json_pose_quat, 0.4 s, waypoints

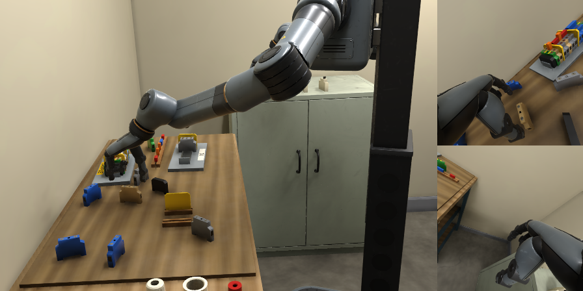R 418 -481 172, 0 -1 -100, 100 0 0, 47, tips 16 3 123, 27 89 125, 6 44 75, -13 40 67. L 534 434 87, 0 0 -100, -96 -27 0, 48, tips 16 -2 124, 27 -90 125, 6 -43 75, -13 -40 66. Base. Camera -106 1371 546, 35 -88 -33, -93 -35 -5
{"right": {"position": [0.418, -0.481, 0.172], "rotation": [0.006, 0.705, 0.709, -0.003], "gripper": 0.047, "thumb": [0.016, 0.003, 0.123], "index": [0.027, 0.089, 0.125], "middle": [0.006, 0.044, 0.075], "ring": [-0.013, 0.040, 0.067]}, "left": {"position": [0.534, 0.434, 0.087], "rotation": [0.000, 0.797, -0.605, 0.001], "gripper": 0.048, "thumb": [0.016, -0.002, 0.124], "index": [0.027, -0.090, 0.125], "middle": [0.006, -0.043, 0.075], "ring": [-0.013, -0.040, 0.066]}, "base": [0.000, 0.000, 0.000]}

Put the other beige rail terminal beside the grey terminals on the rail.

{"left": {"position": [0.531, 0.430, 0.063], "rotation": [-0.003, 0.794, -0.608, 0.003], "gripper": 0.037, "thumb": [0.016, -0.009, 0.124], "index": [0.026, -0.079, 0.125], "middle": [0.006, -0.044, 0.074], "ring": [-0.013, -0.040, 0.067]}}
